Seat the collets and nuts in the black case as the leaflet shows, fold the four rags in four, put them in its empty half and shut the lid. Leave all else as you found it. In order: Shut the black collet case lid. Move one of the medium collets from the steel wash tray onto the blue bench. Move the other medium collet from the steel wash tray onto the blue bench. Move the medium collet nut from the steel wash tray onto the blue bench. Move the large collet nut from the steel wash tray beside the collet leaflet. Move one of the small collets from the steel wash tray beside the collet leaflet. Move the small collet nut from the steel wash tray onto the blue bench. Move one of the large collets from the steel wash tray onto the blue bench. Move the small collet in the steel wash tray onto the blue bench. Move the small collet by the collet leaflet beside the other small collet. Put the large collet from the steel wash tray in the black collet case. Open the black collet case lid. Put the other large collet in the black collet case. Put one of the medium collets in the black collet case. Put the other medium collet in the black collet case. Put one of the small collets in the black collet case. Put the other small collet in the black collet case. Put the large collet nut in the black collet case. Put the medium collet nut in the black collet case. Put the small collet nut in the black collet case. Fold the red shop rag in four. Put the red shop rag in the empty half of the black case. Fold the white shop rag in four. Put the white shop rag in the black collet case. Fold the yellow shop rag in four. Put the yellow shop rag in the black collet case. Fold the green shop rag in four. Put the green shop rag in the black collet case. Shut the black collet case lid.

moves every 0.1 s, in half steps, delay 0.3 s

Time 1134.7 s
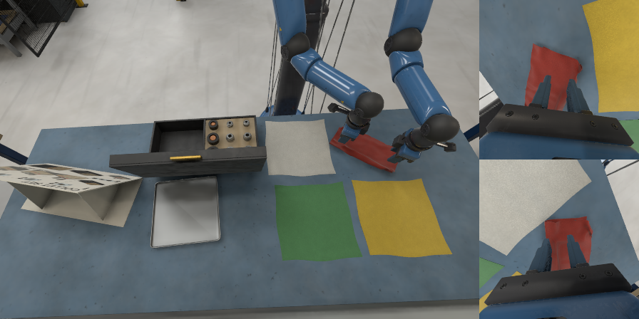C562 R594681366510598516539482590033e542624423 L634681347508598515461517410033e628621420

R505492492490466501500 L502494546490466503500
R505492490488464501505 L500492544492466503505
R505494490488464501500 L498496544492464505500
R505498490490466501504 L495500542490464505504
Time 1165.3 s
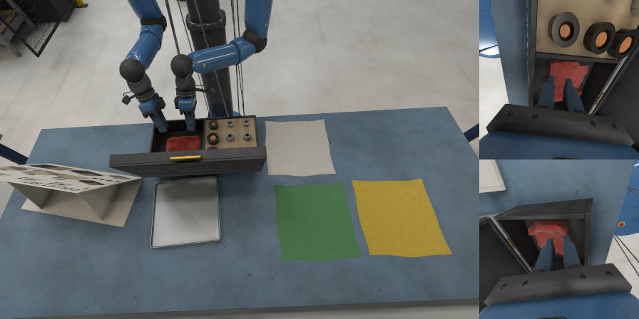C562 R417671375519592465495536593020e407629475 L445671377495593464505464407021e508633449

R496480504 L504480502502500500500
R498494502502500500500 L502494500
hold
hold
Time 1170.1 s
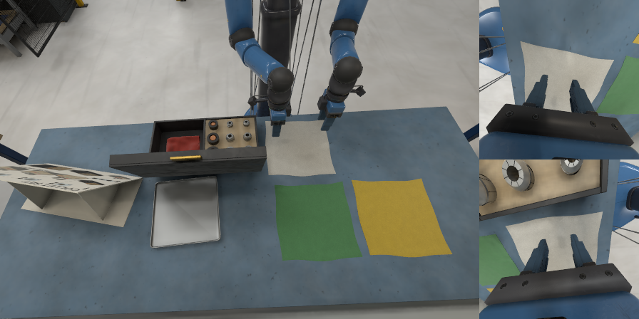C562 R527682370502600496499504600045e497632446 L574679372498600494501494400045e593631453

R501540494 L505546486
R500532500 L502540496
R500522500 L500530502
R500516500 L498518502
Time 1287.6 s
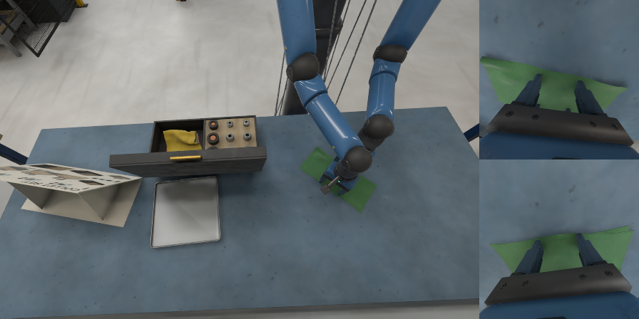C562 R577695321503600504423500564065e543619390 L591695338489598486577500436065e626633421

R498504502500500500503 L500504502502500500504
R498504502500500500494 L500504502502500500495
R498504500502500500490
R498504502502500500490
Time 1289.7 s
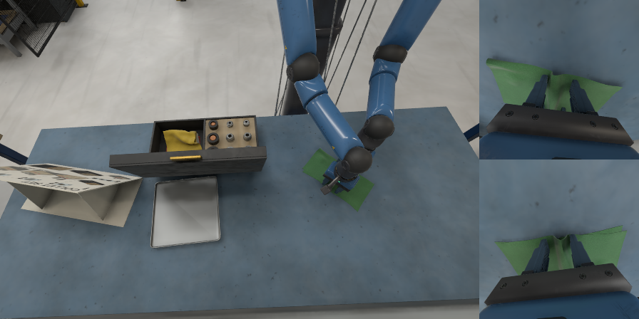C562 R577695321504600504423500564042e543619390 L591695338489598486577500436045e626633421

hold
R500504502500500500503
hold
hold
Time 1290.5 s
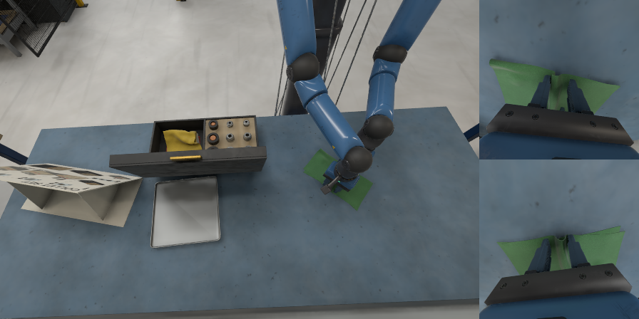C562 R577695321503600504423500564038e543619390 L591695338489598486577500436030e626633421

R498504502502500500503
hold
hold
hold
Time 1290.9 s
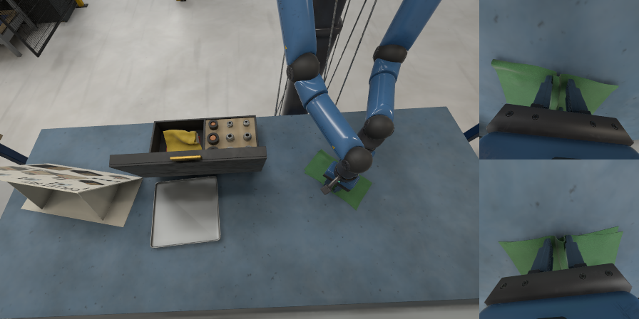C562 R577695321503600504423500564029e543619390 L591695338489598486577500436029e626633421

R500504500500500500490 L502504502502500500492
R500504500500500500490
R500504500500500500490 L500504500
hold
hold
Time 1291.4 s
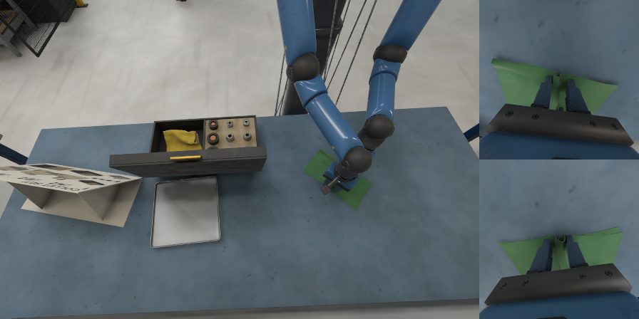C562 R577695321503600504423500564031e543619390 L591695338489598487577500436029e626633421

R498504502502500500503
R498504502502500500494 L502504502500500500493
hold
R500504500500500502490
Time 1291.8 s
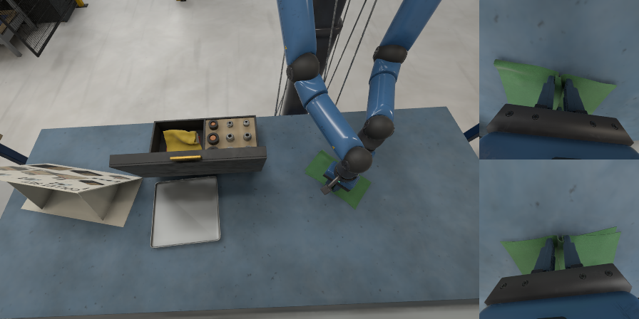C562 R577695321504600504423500564021e543619390 L591695338489598487577500436022e626633420

R500504500500500502490
R500504500500500500491
R498504502500500500503
R498504502502500500493 L500504502502500500492
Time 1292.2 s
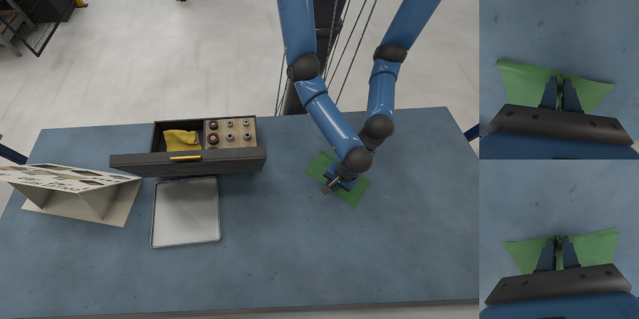C562 R577695321503600504423500564014e544619390 L591695338489598486577500436015e626633421

R498504502502500500493 L500504502502500500492
R498504500500500500493 L500504502500500500492
R498506500500500500494
L500504502500500500494
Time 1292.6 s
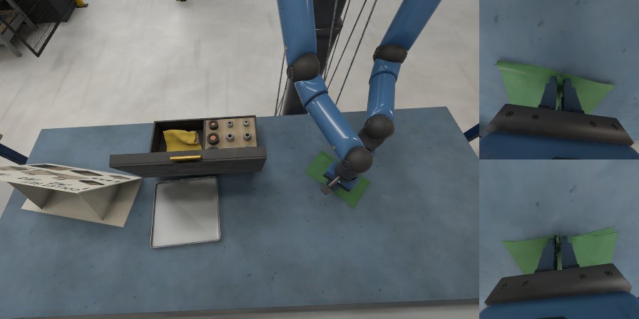C562 R577695321503600504423500564013e543619390 L591695338489598487577500436015e626633421

hold
hold
R500504502502500500490
L502504502502500500490
hold
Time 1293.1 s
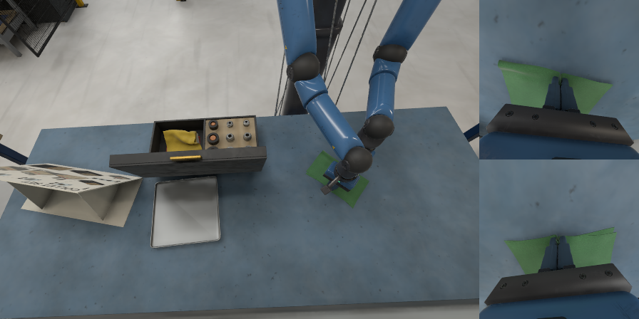C562 R577695321503600504423500564006e543619390 L591695338489598486577500436006e627633421

R498504500500500500500
hold
hold
hold
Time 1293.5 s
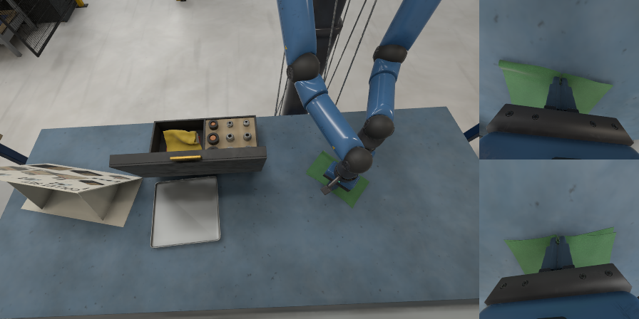C562 R577695321503600504423500564005e543619390 L591695338488598486577500436004e627633421

R498486500 L502486500500502498500
R498466500500502500500 L502466500
R498446500498504500500 L500446500500502500500
R498434502 L500434502498504500500
R500428502498504500500 L502426502498504500500
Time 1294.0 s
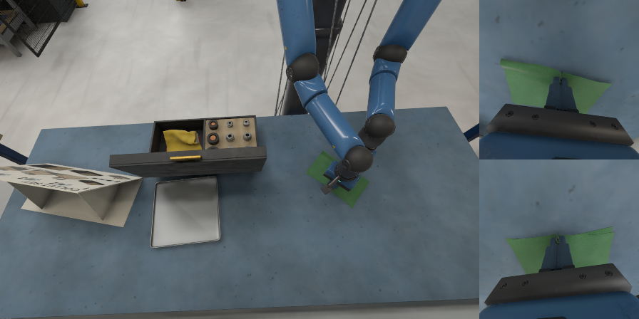C562 R577690321504600504424500565005e543620391 L592690338489598486576499435004e627633421

R498426502498504502500 L502426500498504500500
R496426500498504502500 L502426496
R496428500498504500500 L500430494498504498500
R492438498494510498500 L498440492494512496500
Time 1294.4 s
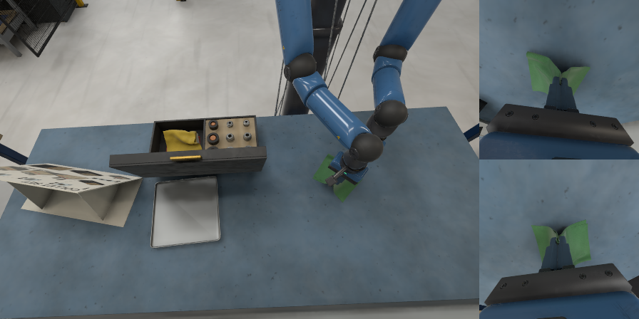C562 R577676322503600502425501567005e542621393 L592676338488598484575498433004e627633421

R490450496488518494500 L498452488490520494500
R488458498486522494500 L496460486486524494500
R486462498486524494500 L496462484484524494500
R486464496486526492500 L495462482484524492500
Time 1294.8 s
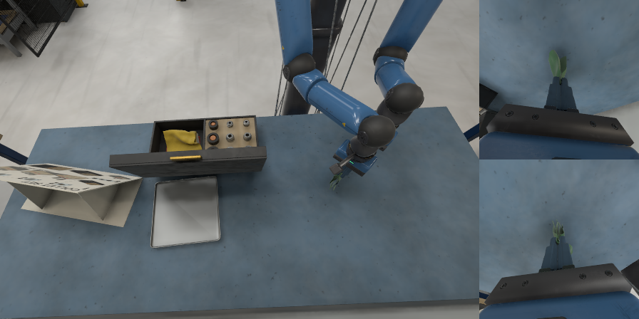C562 R575663321505600496431507572005e541622395 L592662336489597481568493427004e625632418

R484466496484526492500 L493464480484526492500
R482464495484524494500 L491464478484526492500
R480466495486524494500 L489466478486524492500
R478466495486526492500 L485466476486524494500
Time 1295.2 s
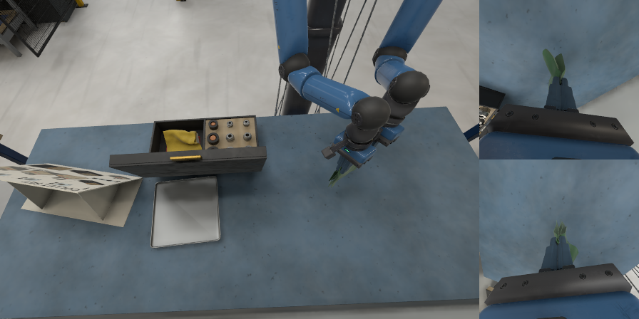C562 R572654320508598483447519583005e538625400 L590654332489595471552481417004e624632416

R474466495486526492500 L479464475486526494500
R470466493488526494500 L475464473488528492500
R468468493490526494500 L471466471488528492500
R466468493488528494500 L469468471488526494500
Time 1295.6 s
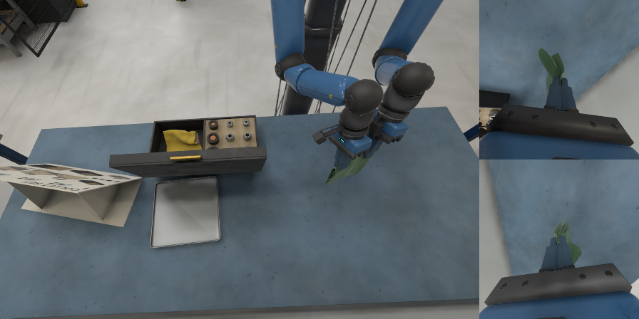C562 R567647319509595470465531589004e536627403 L587646327487592463534469411004e622631413

R466468491488528494500 L469468471488526494500
R466468491488526494500 L469468471488528494500
R466468493488526494500 L471468471488528494500
R468470493490524494500 L473470475490524494500
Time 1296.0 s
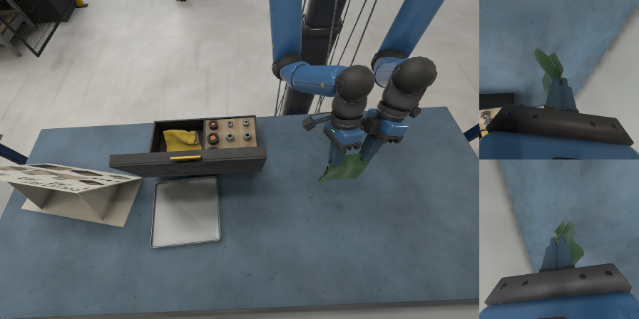C562 R559639317506592460486540590004e534628405 L580639320484589457513459410004e619629406

R472474495492522494500 L477476481492518494500
R484486496494514496500 L488486488494510498500
L496496496498504500500
R500498500
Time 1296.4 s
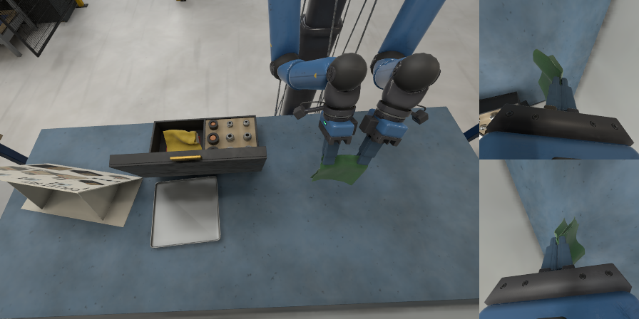C562 R552632316502588452506548588004e532628406 L574632314480586454494452413004e615627401

hold
hold
hold
B497498501
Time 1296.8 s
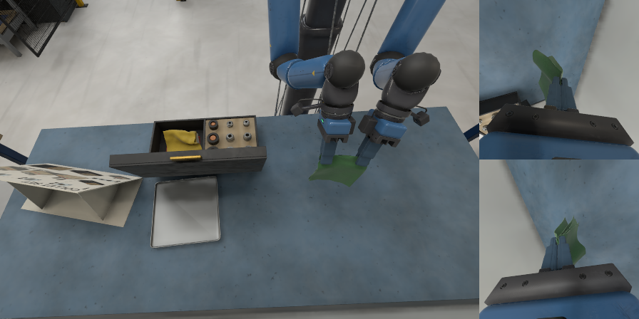C562 R552632316501587451507549587004e532628406 L574632314479586454493452413004e615626400

B489494504
B478487508
B469481511
B462477513
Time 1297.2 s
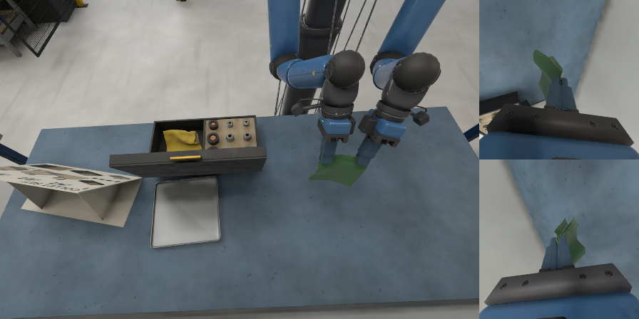C562 R552633317501588452506548587004e531628408 L574632315479586454494452412004e614626403

L494492512498500498500 B458475515
B457475516
B460476515
B465479512
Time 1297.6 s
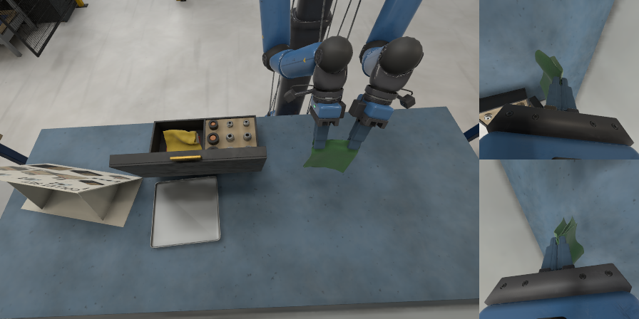C562 R547632336504587451502549587004e524628422 L569631335482586452498451413004e607626420

B473483510
B482489507
B492495503
B498497501
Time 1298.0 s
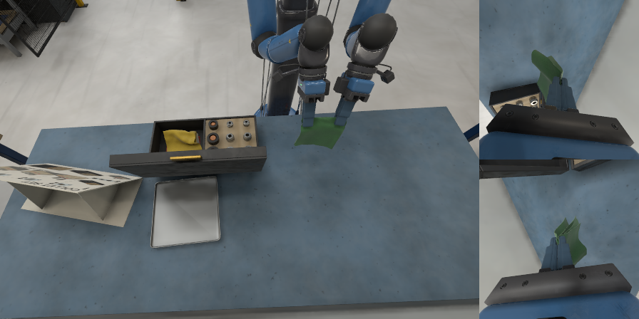C562 R543632349506587451499549587004e516628436 L565631349483586452501451413004e599626438

B500492500
B500485501
B499479501
B498473501
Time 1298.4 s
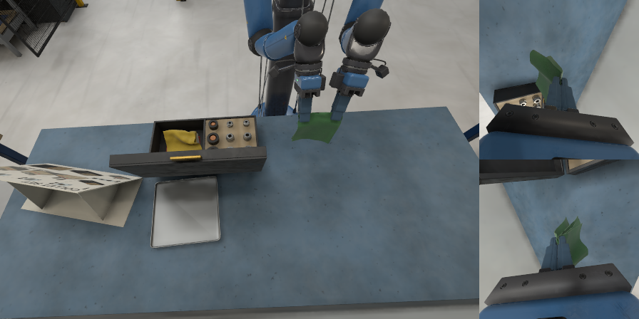C562 R542632350505587452499548587004e513628438 L564632350483586452501452413004e597626440

B498466501
B499461502
B499457502
L500502496 B498453503
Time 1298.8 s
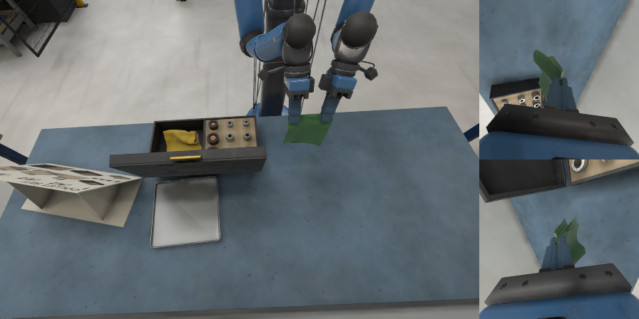C562 R527632350506587452498549587004e502628438 L550632350484586452502451413004e585626440

B498449503
B498447503
R496498504 B498445503
B498442503
